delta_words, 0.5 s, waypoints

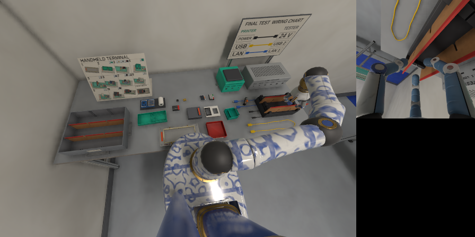R 725 636 440, 42 90 5, -11 0 99, 40, tips 0 -27 147, 25 14 147, -24 14 147. Base. Head -7 63. Camera 786, 0 89 45, 100 0 0

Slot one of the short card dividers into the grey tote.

R down 33 tipaway 0 close 19t500510500i491495500m508496500 B500500500 E500500
